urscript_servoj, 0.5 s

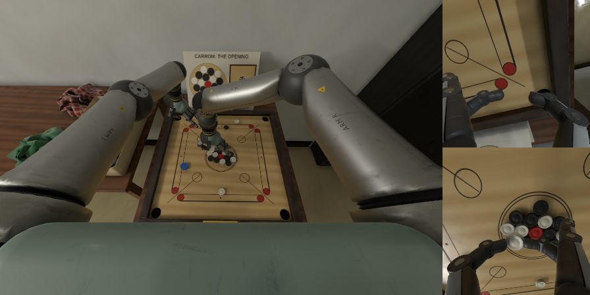R joints 94 -5 -122 76 -62 11 -93, 520 45 47, 0 -3 -100, -8 -100 3, 24, tips 0 -23 129, 23 83 143, 0 18 130, -23 90 140. L joints 86 2 -135 23 -63 38 12, 715 218 60, 1 1 -100, 35 94 1, 37, tips 0 28 129, 23 -99 133, 0 -27 131, -23 -101 130. Torso joints 719. Base. Head 0 57. Camera 126 1 682, 54 0 -84, 0 -100 0
servoj([1.6417, -0.0957, -2.1238, 1.3205, -1.0744, 0.1954, -1.6186]) # right
rq_move(206) # right
set_thumb([0.000, -0.023, 0.129]) # right
set_index([0.023, 0.083, 0.143]) # right
set_middle([0.000, 0.018, 0.130]) # right
set_ring([-0.023, 0.090, 0.140]) # right
servoj([1.4951, 0.0289, -2.3580, 0.4016, -1.1070, 0.6575, 0.2113]) # left
rq_move(179) # left
set_thumb([0.000, 0.028, 0.129]) # left
set_index([0.023, -0.099, 0.133]) # left
set_middle([0.000, -0.027, 0.131]) # left
set_ring([-0.023, -0.101, 0.130]) # left
set_torso([0.719])
set_base([0.000, 0.000, 0.0000])
set_head([0.0004, 0.9955])

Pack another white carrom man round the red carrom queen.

servoj([1.5793, -0.1443, -2.1976, 1.0488, -1.0678, 0.2645, -2.1258]) # right
rq_move(236) # right
set_thumb([0.000, -0.019, 0.127]) # right
set_index([0.023, 0.088, 0.140]) # right
set_middle([0.000, 0.011, 0.128]) # right
set_ring([-0.023, 0.089, 0.140]) # right
servoj([1.4947, 0.0298, -2.3543, 0.4020, -1.1085, 0.6541, 0.2094]) # left
rq_move(180) # left
set_index([0.023, -0.103, 0.128]) # left
set_ring([-0.023, -0.103, 0.129]) # left
set_base([0.000, 0.000, 0.0001])
